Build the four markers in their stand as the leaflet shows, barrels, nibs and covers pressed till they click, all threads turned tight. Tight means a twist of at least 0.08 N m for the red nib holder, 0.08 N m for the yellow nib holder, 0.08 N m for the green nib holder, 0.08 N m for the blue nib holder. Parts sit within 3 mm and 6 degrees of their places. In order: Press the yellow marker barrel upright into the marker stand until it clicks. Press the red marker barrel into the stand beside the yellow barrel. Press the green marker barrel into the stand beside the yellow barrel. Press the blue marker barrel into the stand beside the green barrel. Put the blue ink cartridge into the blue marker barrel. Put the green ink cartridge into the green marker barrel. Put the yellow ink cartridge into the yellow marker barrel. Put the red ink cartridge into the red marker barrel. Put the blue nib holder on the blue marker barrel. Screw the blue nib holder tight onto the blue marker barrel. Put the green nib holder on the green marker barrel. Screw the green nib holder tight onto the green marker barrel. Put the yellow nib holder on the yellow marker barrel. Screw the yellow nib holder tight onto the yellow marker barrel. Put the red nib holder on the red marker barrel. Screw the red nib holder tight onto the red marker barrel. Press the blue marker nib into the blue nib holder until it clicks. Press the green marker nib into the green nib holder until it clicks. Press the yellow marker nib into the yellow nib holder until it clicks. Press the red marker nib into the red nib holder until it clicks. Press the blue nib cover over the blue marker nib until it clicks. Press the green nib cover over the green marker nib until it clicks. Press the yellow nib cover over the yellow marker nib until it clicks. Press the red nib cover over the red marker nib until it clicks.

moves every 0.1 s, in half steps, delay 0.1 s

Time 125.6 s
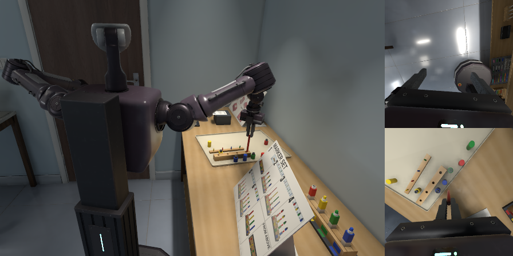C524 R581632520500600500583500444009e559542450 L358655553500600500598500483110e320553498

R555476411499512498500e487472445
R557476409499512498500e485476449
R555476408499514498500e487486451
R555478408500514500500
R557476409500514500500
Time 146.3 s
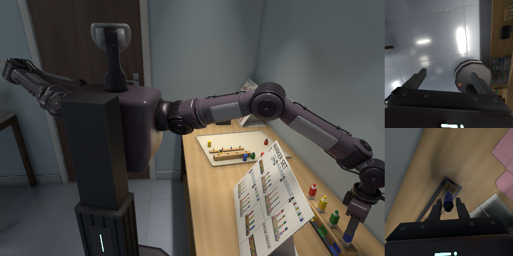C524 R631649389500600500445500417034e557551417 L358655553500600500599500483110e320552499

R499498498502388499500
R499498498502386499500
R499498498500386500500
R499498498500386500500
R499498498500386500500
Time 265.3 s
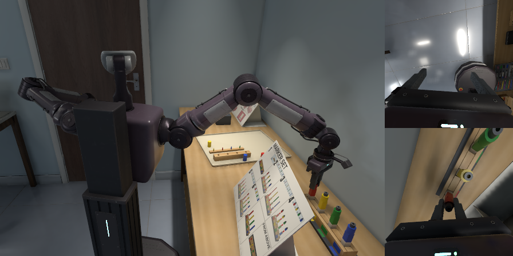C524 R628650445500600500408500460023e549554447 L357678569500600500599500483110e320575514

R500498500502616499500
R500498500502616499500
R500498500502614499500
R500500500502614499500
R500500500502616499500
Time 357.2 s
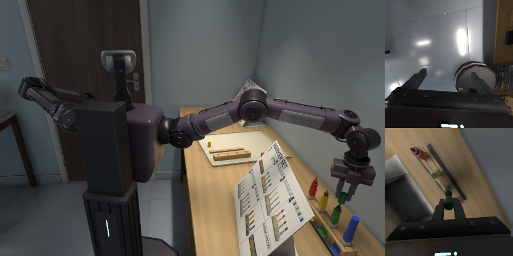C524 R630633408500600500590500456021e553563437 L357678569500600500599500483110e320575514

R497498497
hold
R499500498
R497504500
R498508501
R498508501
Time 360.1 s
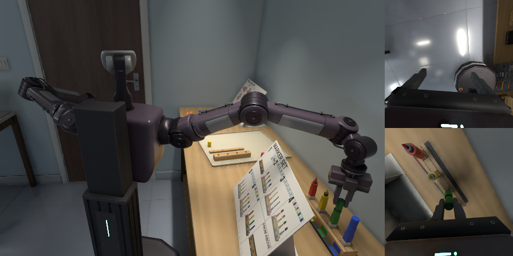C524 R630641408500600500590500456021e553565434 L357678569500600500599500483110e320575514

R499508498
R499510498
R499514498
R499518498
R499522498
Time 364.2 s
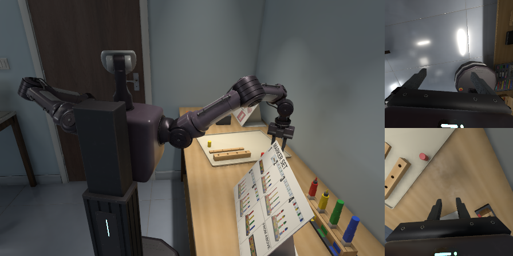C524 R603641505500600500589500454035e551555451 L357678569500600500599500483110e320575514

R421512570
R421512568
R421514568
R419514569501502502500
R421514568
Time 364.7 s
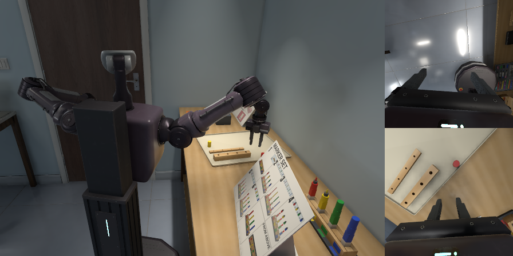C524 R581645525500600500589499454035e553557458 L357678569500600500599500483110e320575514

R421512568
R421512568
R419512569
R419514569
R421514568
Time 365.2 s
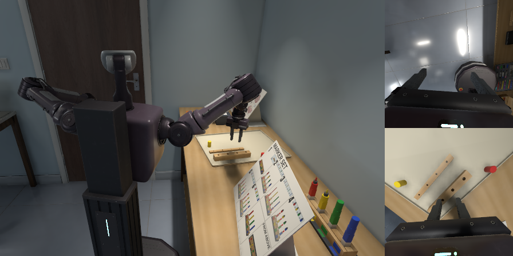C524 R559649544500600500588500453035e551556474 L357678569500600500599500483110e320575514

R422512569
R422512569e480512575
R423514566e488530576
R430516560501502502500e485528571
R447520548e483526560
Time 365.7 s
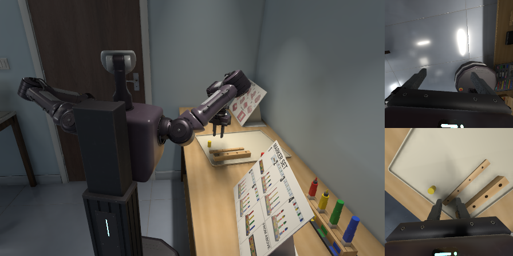C524 R538653564500600500588500453035e546559494 L357678569500600500599500483110e319575514

R462524533e489530546
R480528514e498526528
R497526503e502516514
R502520499e501510510
R500514497e499508508
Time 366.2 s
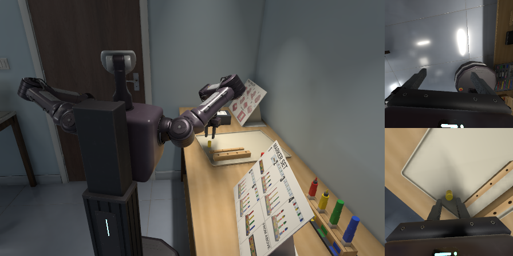C524 R531660570500600500588500452035e546564500 L357678569500600500599500483110e319575514

R500510497e499508508
hold
hold
hold
R502500496
R503504497
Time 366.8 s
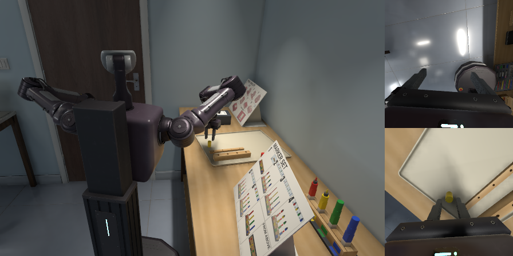C524 R531662570500600500588500452035e546565500 L357678569500600500599500483110e319575514

R502514499
R502522499
R502528499
R502528499
R502520499
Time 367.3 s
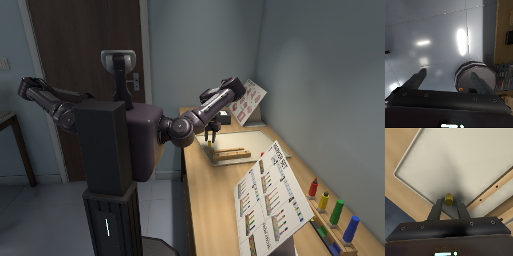C524 R531667570500600500588500452035e546567502 L357678569500600500599500483110e319575514

R502512499
R500504497
hold
hold
R500498500500500500478
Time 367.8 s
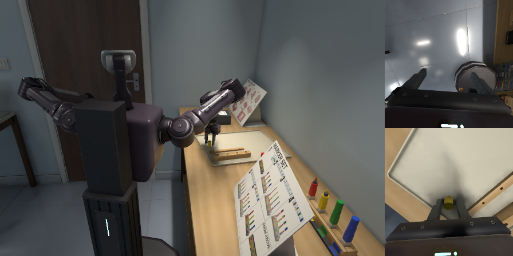C524 R531670570500600500588500452035e546568503 L357678569500600500599500483110e319575514

hold
R500500497
hold
hold
hold
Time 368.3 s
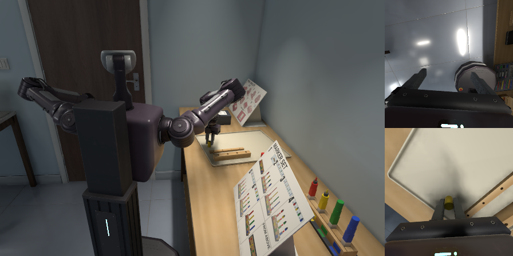C524 R531671570500600500588500452021e546569503 L357678569500600500599500483110e319575514

R500496497
R500486497
R503474497
R511458491
R520450480
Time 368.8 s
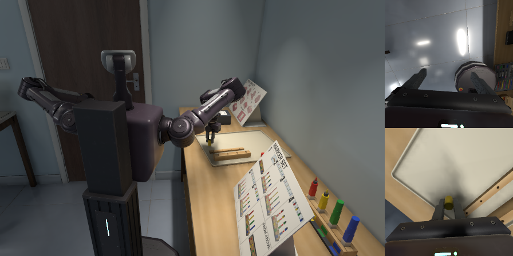C524 R532665569500600500588500452021e547566500 L357678569500600500599500483110e319575514

R537450463
R554458449
R566466438e532500439
R573472432499500498500e531502434
R578476428e521492432
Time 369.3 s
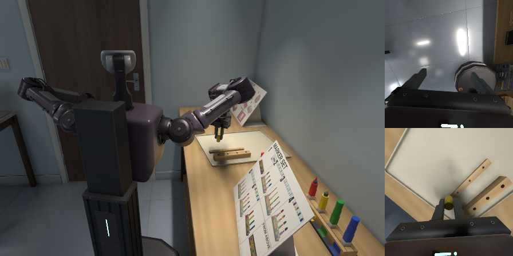C524 R547654556500600500588500452021e554564483 L357678569500600500599500483110e319575514

R581478428499498498500e509482434
R579480427e502482435
R579480427e498480439
R579478427e494482444
R579478427e487478451
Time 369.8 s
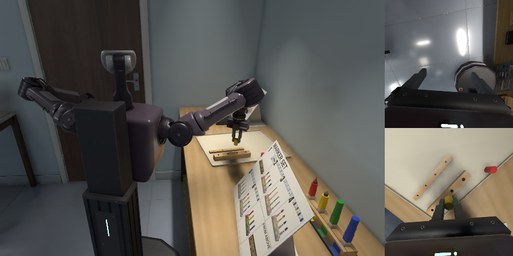C524 R567649538500600500588500453021e556560467 L357678569500600500599500483110e319575514

R581478425e486480456
R579476427
R579478427
R579478427500498500500
R579478427
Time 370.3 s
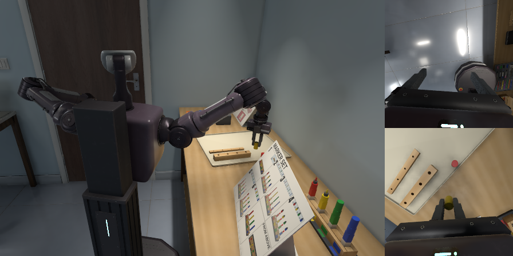C524 R589644518500600500588500453021e553557454 L357678569500600500599500483110e319575514

R578478425
R574478423
R571478420
R565478416
R558478411
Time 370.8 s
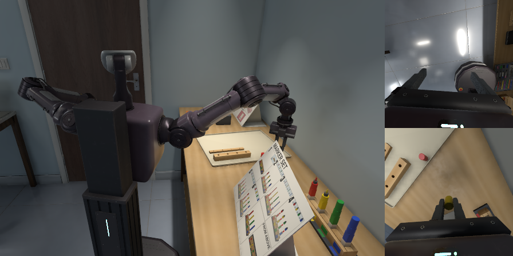C524 R611638494500600501589501454021e551554449 L357678569500600500599500483110e320575514

R551478406
R545478401499498498500
R535478399
R528478397
R522478394
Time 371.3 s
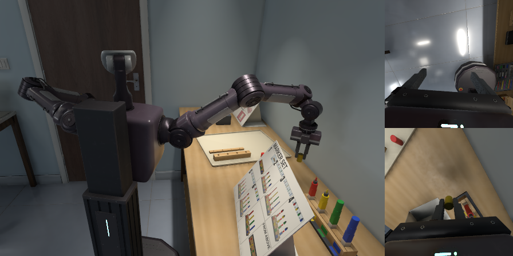C524 R622633470500600500589500455021e549553447 L357678569500600500599500483110e320575514

R518480395
R515480395e501506489
R514480393e505510490
R512482395
R510486404
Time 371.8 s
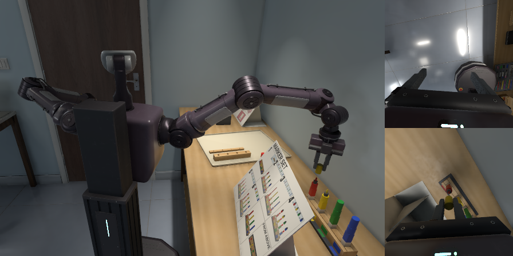C524 R628627438500600501589500455021e549554443 L357678569500600500599500483110e320575514

R509500424
R505512448
R502520475
R499522493
R497520500
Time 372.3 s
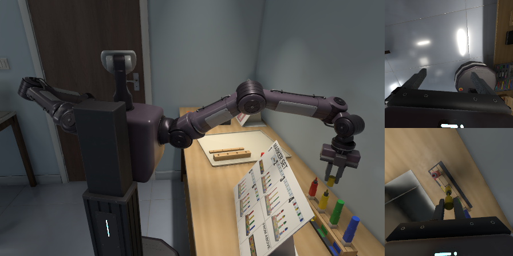C524 R630630426500600500589500455021e550557441 L357678569500600500599500483110e320575514

R497514500500498500500
R499508498
R499506498
hold
hold
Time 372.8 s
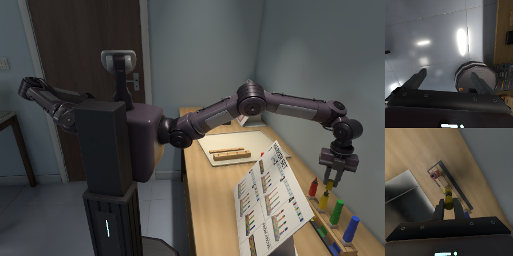C524 R630633426500600500590500456021e551558440 L357678569500600500599500483110e320575514

hold
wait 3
R496502498
R496506498
R496508498
R496508498
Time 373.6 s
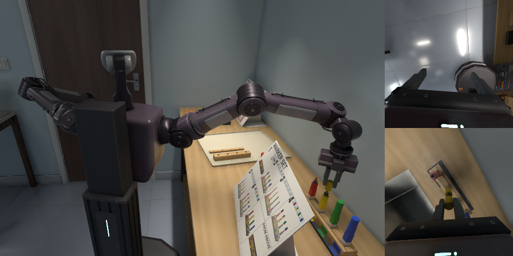C524 R629634427500600500590500456021e551558439 L357678569500600500599500483110e320575514

R499508498
R499506498
hold
hold
hold
hold
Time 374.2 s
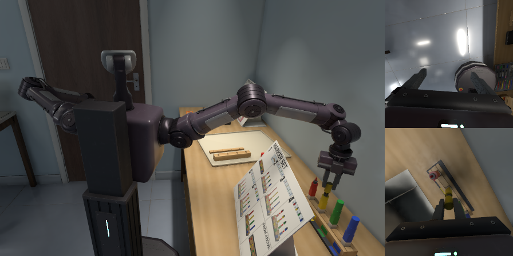C524 R629636427500600500590500456021e551559438 L357678569500600500599500483110e320575514

R499502498
R499506498
R497508500
R497508500
R499508498
R497508497
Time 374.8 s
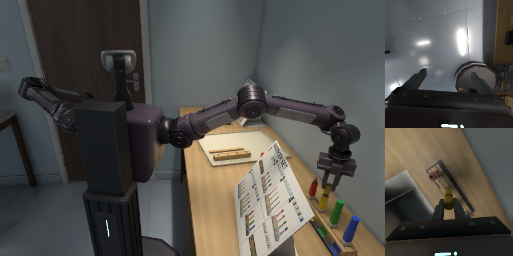C524 R629638427500600500590500456021e551560437 L357678569500600500599500483110e320575514

R497510497
R499510498
R497510500
R496508498
R497510497
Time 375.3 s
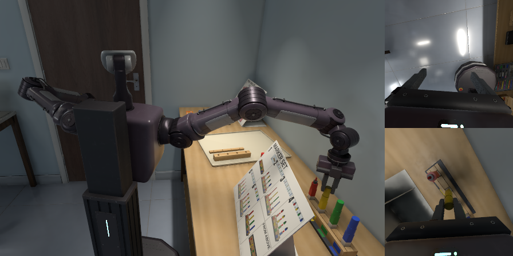C524 R629641427500600500590500456021e551561436 L357678569500600500599500483110e320575514

R499516498
R499520498
R499524498
R503502497500500500500
R502500499
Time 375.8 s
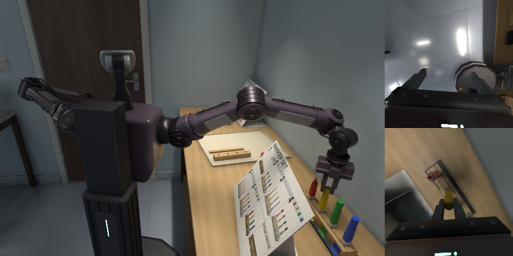C524 R629642427501600500590499456021e551561436 L357678569500600500599500483110e320575514

hold
hold
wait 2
R499500498500500500513
hold
hold
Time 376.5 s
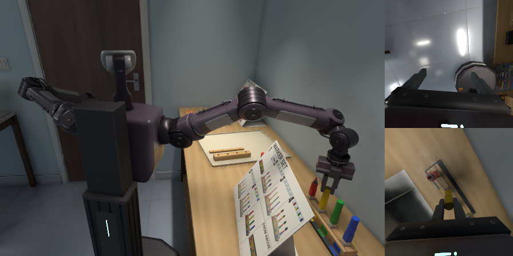C524 R629642427500600500590500456021e551561436 L357678569500600500599500483110e320575514

hold
hold
hold
hold
R499492498
R499482498
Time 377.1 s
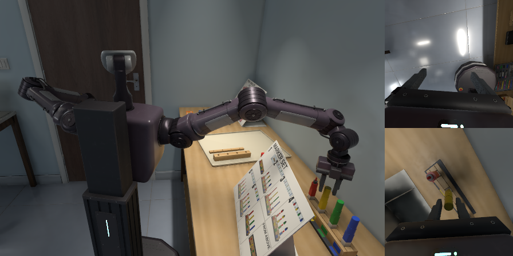C524 R629642427500600500590500456034e551561436 L357678569500600500599500483110e320575514

R497466500
R497452503
R494452521
R489462546500500500503
R486480567
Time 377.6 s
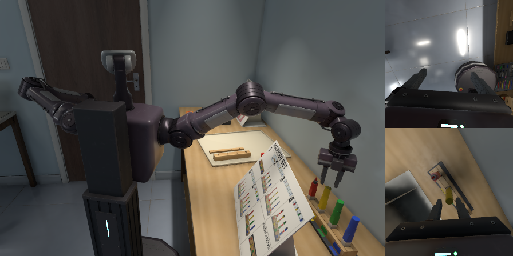C524 R629633429500600500590500456034e550557439 L357678569500600500599500483110e320575514

R485498584500502500500
R486512594
R484520598
R482524599
R482524599e515512511
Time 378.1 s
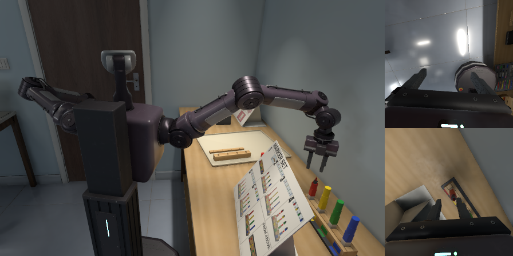C524 R625634455500600499589499455037e548554443 L357678569500600500599500483110e320575514

R482524599
R480524599
R478522598500502500500
R475522597
R474524599
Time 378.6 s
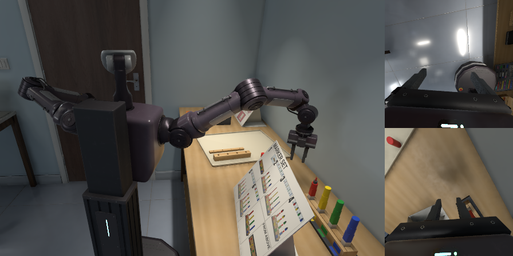C524 R620641483500600499589499454037e553557450 L357678569500600500599500483110e320575514

R473524597503502500500
R471522596
R468522595
R466522595
R464524594
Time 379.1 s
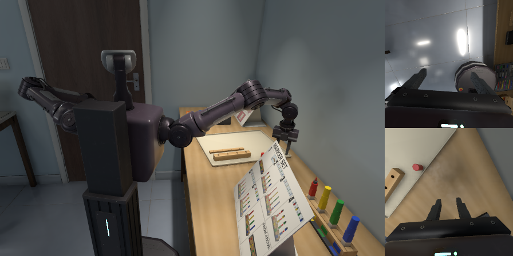C524 R613648511500600500588500453037e557561463 L357678569500600500599500483110e320575514

R465524591
R465522588502502499500
R472524574
R477528556
R486528530
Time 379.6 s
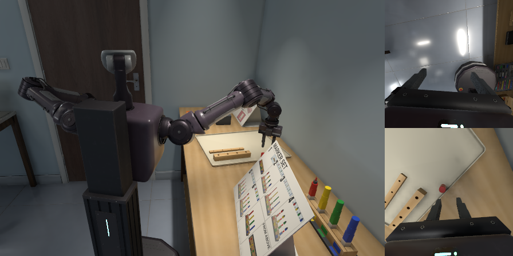C524 R604655534501600499588499452037e556565478 L357678569500600500599500483110e319575514

R495526510
R499522498
R500516497
R499510498
R499506498
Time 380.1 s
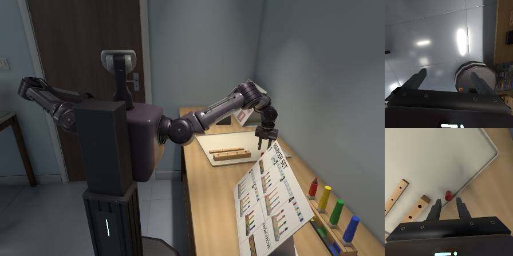C524 R604662537501600500588499452037e557567479 L357678569500600500599500483110e319575514

hold
hold
R497498497
hold
R500502497
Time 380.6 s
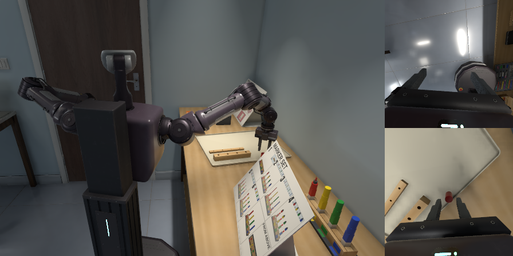C524 R603663537501600500588500452037e558567479 L357678569500600500599500483110e319575514

R502512499
R500524500
R500528500
R499528498
R497520497500500500500
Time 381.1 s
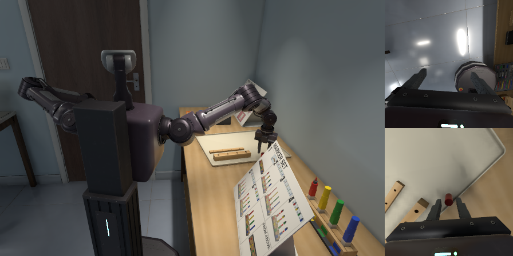C524 R604668537501600500588499452037e559570481 L357678569500600500599500483110e319575514

R497510497
R499502498
hold
hold
R497498497500500500475
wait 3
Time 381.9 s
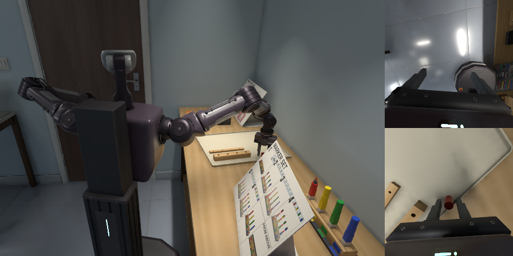C524 R604671537500600500588500452037e559571481 L357678569500600500599500483110e319575514

hold
hold
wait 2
R499496498
R499486498
R500472497
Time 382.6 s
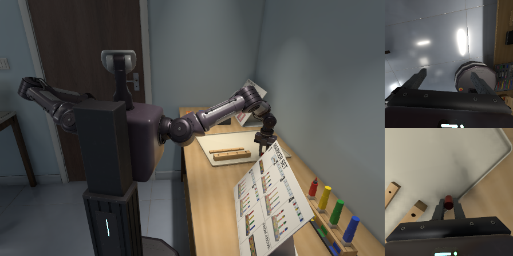C524 R604670537500600500588500452021e559571481 L357678569500600500599500483110e319575514

R499456493
R503448482
R510446457
R517450430e503484448
R521456411
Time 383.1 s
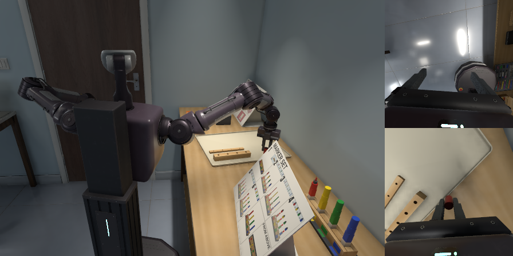C524 R606658531501600500588499452021e558566476 L357678569500600500599500483110e319575514

R525460400498498501500
R525460397
R523460398
R525460400
R526460398500498500500
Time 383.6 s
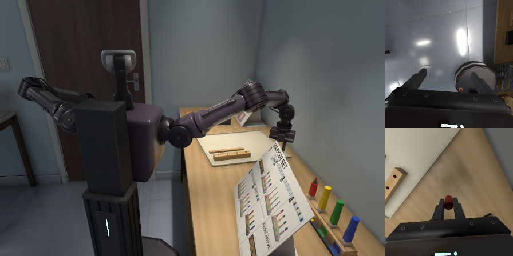C524 R613646501500600500588500453021e556560454 L357678569500600500599500483110e320575514

R523460398
R523460398
R526460398
R526460398
R525460400499498498500
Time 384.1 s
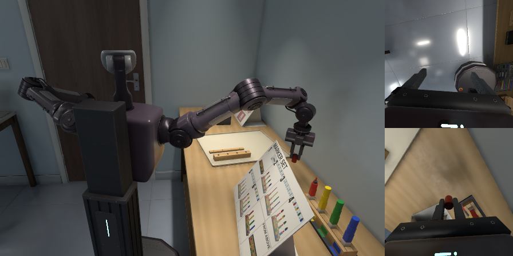C524 R620636473500600501589500454021e550555445 L357678569500600500599500483110e320575514

R525460400
R523462401
R521466408
R517482425498498501500
R514500446
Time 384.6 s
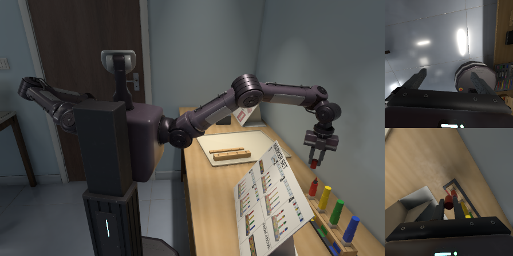C524 R626627450500600500589500455021e548552444 L357678569500600500599500483110e320575514

R506518474
R501524492
R497520497
R497514500
R497508500
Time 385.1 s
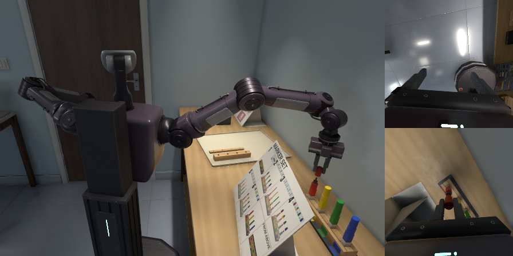C524 R628632445500600500590500456021e550555443 L357678569500600500599500483110e320575514

R497504500
hold
hold
R499502498
R499508498
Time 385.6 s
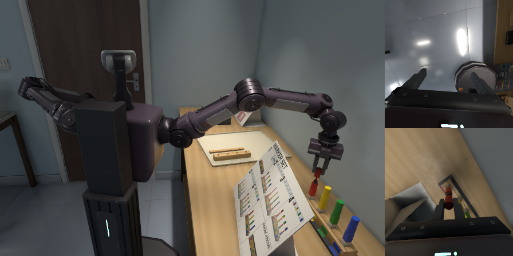C524 R628633445500600500590500456021e550555443 L357678569500600500599500483110e320575514

R497510497
R497508497
R497506497
R499506498
hold
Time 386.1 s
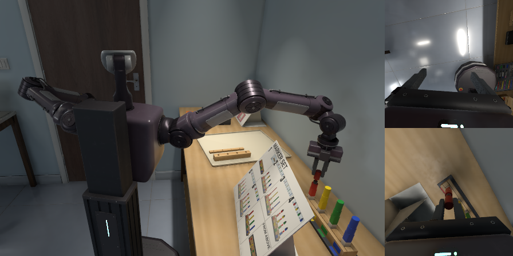C524 R628636445500600500590500456021e550556441 L357678569500600500599500483110e320575514

hold
hold
R496500498
R496502498
hold
hold
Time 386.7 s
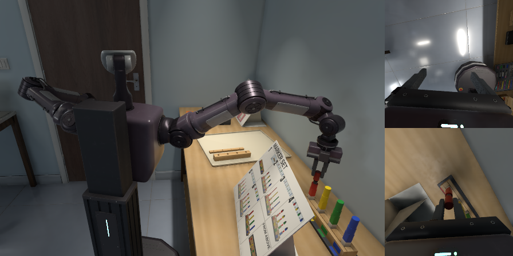C524 R628637445500600500590500456021e550557441 L357678569500600500599500483110e320575514

hold
R499498498
R499500498
R499504498
R497506497
R497506497
R499508498
R497508500
